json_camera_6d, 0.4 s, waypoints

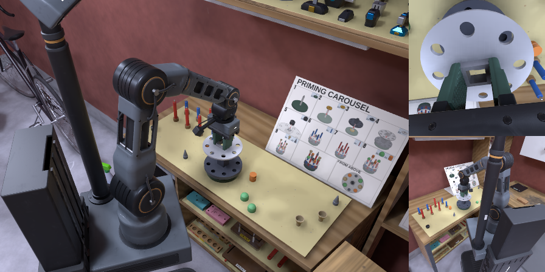R 62 20 1189, 0 77 63, -72 -44 54, 31. Base. Camera 922, -2 -77 -64
{"arm": {"position": [0.062, 0.020, 1.189], "rotation": [-0.693, 0.460, -0.556, -0.721, -0.437, 0.537], "gripper": 0.031}, "base": [0.000, 0.000, 0.000]}

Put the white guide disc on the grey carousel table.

{"arm": {"position": [0.064, 0.028, 1.193], "rotation": [-0.693, 0.461, -0.555, -0.721, -0.434, 0.540], "gripper": 0.018}, "base": [0.000, 0.000, 0.000]}
